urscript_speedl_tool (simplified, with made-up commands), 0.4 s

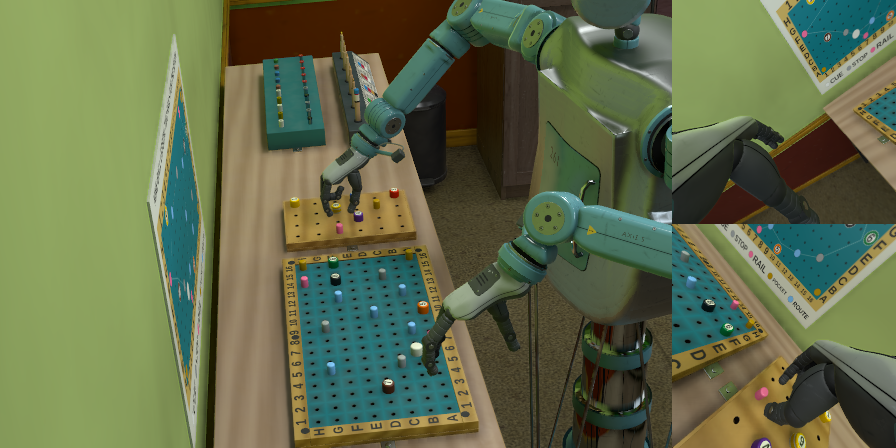R -63 1115 1955, -6 100 -2, -95 -6 -30, 19, tips 15 23 125, 15 70 126, 6 44 74. L 127 861 1105, 0 100 0, 97 0 25, 96, tips 15 12 123, 21 -106 124, 4 -106 125. Base. Camera 1189, -3 51 86, 100 6 0

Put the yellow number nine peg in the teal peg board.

right: speedl(in_tool([-0.054, -0.008, -0.001, 0.00, -0.01, -0.02]), a=5)
right: rq_move(204)
right: set_thumb([0.000, 0.000, 0.000])
right: set_index([0.000, 0.000, 0.000])
right: set_middle([0.000, 0.000, 0.000])
left: speedl(in_tool([0.000, 0.000, 0.000, 0.00, 0.00, 0.00]), a=5)
left: rq_move(0)
left: set_thumb([0.000, 0.000, 0.000])
left: set_index([0.000, 0.000, 0.000])
left: set_middle([0.000, 0.000, 0.000])
set_base([0.000, 0.000, 0.000])
